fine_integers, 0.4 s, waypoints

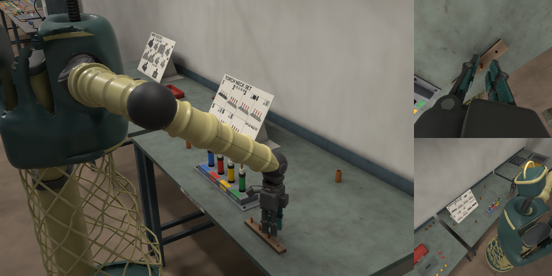R 618 -537 64, -1 -1 -100, -65 -76 1, 25. Base. Camera 252 -1682 957, 13 89 -43, 98 -17 -5
61836,-53732,6357,29362,-10937,-96,2540,0,0,0

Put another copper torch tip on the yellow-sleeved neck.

61876,-53715,4388,29450,-10962,-105,2500,-4,0,-1
